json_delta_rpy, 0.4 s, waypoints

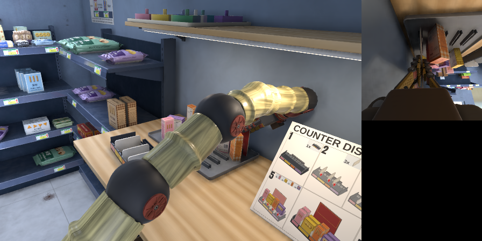R 862 170 127, 9 74 -66, -99 11 -1, 3. Base. Camera 10 -331 565, 63 67 -39, 73 -68 2

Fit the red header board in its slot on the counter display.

{"arm": {"position": {"x": -13.3, "y": 19.9, "z": 117.1}, "rotation": {"roll": 8.5, "pitch": -3.2, "yaw": 1.1}, "grip": 0.00}, "base": {"forward": 0.0, "left": -0.2, "turn_left": 0.0}}
